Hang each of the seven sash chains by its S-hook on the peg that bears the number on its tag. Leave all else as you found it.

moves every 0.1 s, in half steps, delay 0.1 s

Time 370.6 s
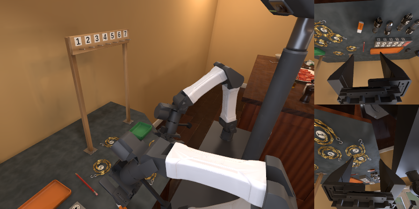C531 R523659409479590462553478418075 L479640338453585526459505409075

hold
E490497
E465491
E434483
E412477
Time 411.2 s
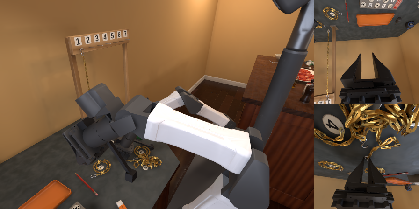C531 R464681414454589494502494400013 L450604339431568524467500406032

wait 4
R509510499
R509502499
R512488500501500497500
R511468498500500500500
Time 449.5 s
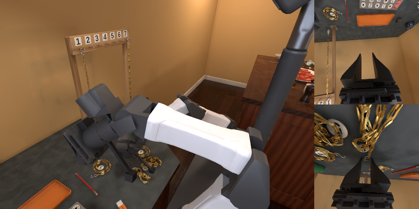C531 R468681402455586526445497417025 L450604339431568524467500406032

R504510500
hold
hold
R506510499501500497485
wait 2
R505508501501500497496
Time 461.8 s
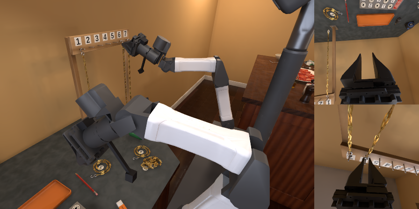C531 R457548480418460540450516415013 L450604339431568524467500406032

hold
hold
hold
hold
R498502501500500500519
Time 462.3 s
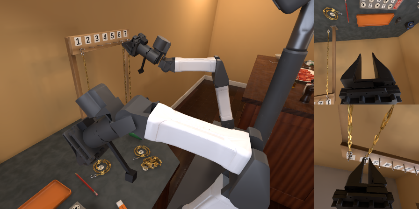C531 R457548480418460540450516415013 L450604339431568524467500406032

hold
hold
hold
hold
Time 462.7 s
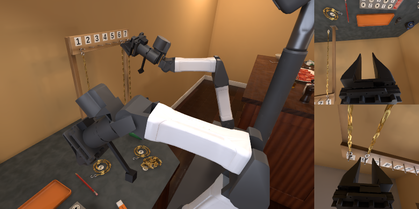C531 R457548480418460540450516415032 L450604339431568524467500406032

hold
L500504504501500497500
R500502500 L498512508
R505504497 L492526518502496492497
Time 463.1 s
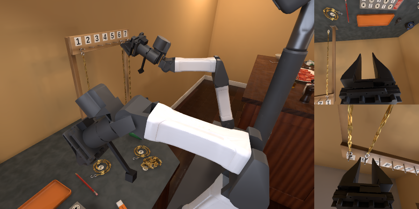C531 R457548480418460540450516415032 L450604340431568524467500406032

R514506496500498500500 L489542534503492489500
R528508489499498498500 L481562550503488485500
R542506476500496496500 L474580563502484480500
R559508475498496492500 L467592572501480478500
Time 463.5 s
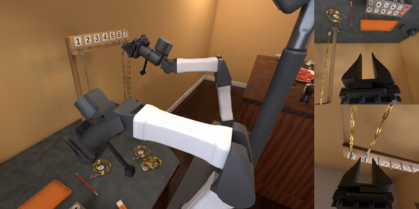C531 R461551478416462539452517414032 L447615349437574521474505403029

R576516475496496486500 L470602580500476477500
R589530481494496478500 L469606582498474480496
R594546492492496470500 L467604586497472483500
R599564500488498463500 L467604586495470487500
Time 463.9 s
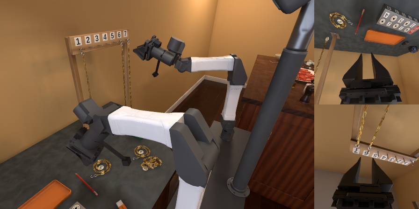C531 R475554475412472538456519412032 L441633362444582512490507401025

R602578517483502459500 L468606585494470490500
R603586531480506456500 L472606580493472492500
R606588536475508457500 L475604572492474493500
R603584535473512458500 L478596559494480497500
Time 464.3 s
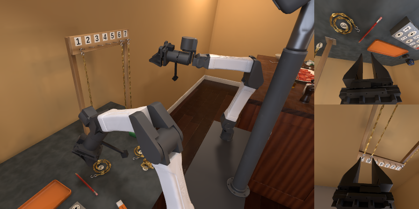C531 R495568478409501541460521411032 L435653379449586498510503401025

R603582535471514461500 L484590544495484499500
R603580535469518462500 L491578528497490499500
R604578537466520464500 L494562517497494499500
R602578536464524465500 L495544507
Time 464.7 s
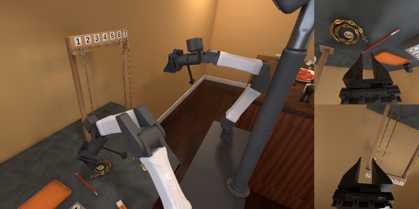C531 R515585486418533547455515412032 L433669386451587490519500402025

R599572535464526470500 L498530504
R591562531467526475500 L500518504
R577552525470524480500 L500512500
R557538518476520486500
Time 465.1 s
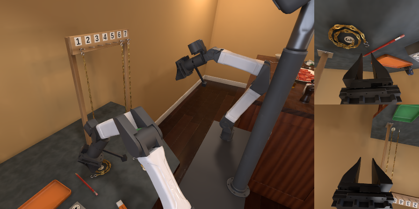C531 R534599493437560549442505419032 L432673387451587490520500402025

R537526513483514491500
R521516509491510496500
R509508504495504499500
hold
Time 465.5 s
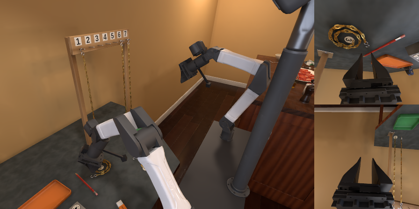C531 R541604495444568548435501424032 L432673387451587490520500402025

R502504499
hold
L503516498497498499492
L507532496496496500500
L508540493496494500500
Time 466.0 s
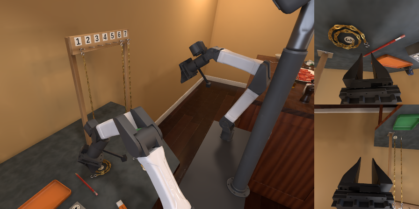C531 R541604495444568548435500424032 L432675387451587489521499402017

L507534496497496502500
L502524499498496504500
L498516501
L500514500
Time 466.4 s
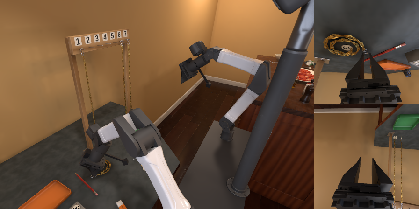C531 R541604495444568548435500424032 L433680386450586486523498403017

hold
L500506500498498501506
L498502504
L499504505
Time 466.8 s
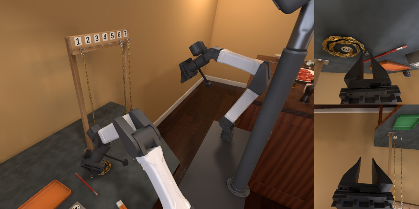C531 R541604495444568548435500424032 L433681387450585486524498403023

L499508503
L502510499
L502512499
L502514496
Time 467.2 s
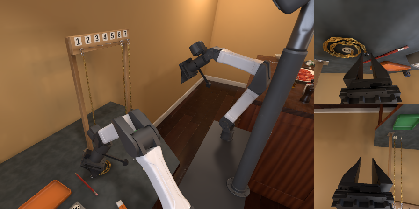C531 R541604495444568548435500424032 L433682387450585485524498403023

L507514496
L509514495497500499500
L508516493
hold
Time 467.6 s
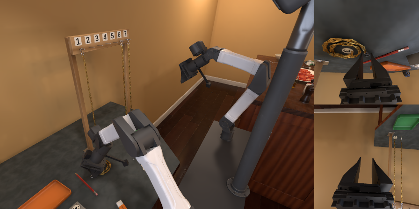C531 R541604495444568548435500424032 L433682387449585485525498403023

hold
L507514496498500497487
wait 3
L509516495498500497496
hold
hold
L509512495
L509504495
L510490497
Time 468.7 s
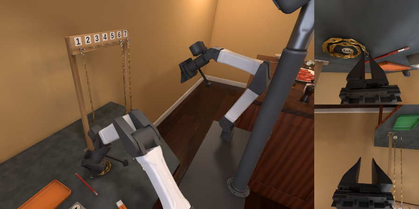C531 R541604495444568548435500424032 L432682387449585485525498403013

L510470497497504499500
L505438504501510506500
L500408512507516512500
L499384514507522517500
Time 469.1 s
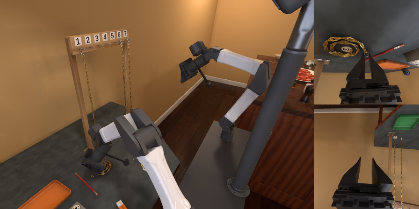C531 R541604495444568548435500424032 L434678386449585486522497402013

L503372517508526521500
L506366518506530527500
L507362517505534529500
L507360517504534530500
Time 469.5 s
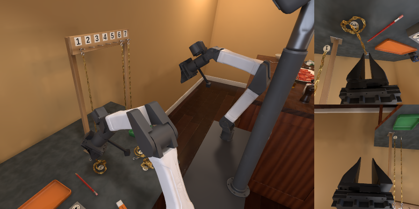C531 R541604495444568548435500424032 L434650391434575503502505400013

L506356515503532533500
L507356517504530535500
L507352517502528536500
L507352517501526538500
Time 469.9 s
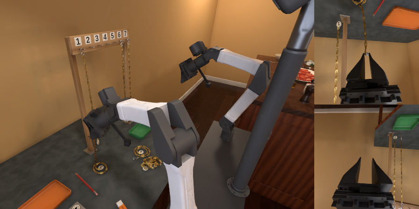C531 R541604495444568548435500424032 L435623394422559521478505403013

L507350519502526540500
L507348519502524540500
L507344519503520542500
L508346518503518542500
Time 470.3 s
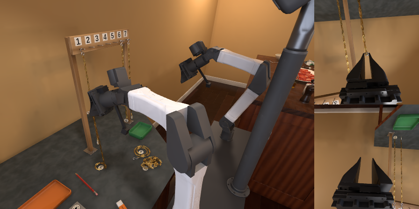C531 R541604495444568548435500424032 L437599397415541533463499407013

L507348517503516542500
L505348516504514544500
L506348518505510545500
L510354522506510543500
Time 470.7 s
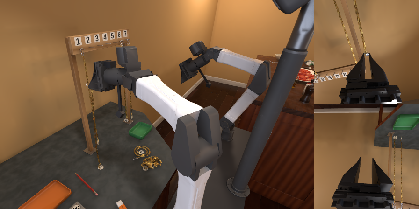C531 R541604495444568548435500424032 L438572401412517544454489412013

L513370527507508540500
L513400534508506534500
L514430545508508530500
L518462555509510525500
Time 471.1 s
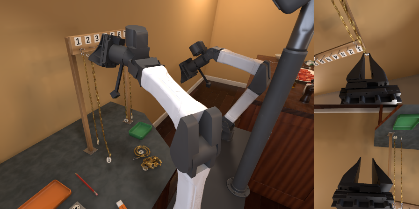C531 R541604495444568548435500424032 L440548406413493549453479414013

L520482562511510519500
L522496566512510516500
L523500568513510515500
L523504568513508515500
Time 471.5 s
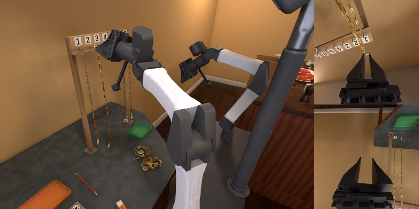C531 R541604495444568548435500424032 L444544420419477554450478416013

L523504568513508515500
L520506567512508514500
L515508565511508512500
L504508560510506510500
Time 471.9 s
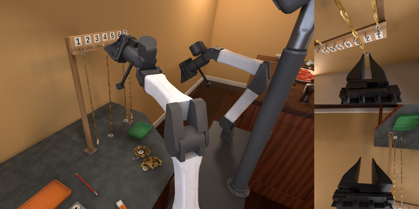C531 R541604495444568548435500424032 L448546431424467556447480417013

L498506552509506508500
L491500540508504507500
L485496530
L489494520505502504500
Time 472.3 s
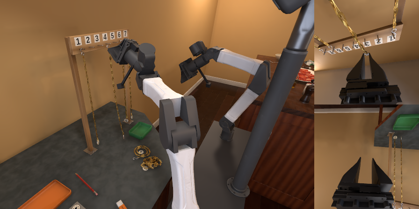C531 R541604495444568548435500424032 L446549442427461557446482418013

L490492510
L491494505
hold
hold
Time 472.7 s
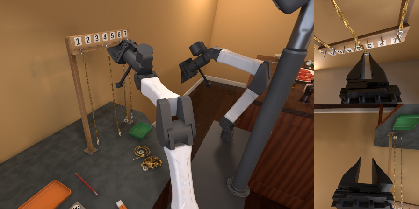C531 R541604495444568548435500424032 L445549445428460557446482418013

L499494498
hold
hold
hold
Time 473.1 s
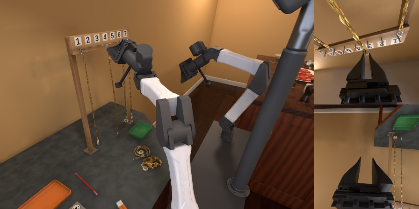C531 R541604495444568548435500424032 L445549444428460556446482418013

hold
hold
hold
hold
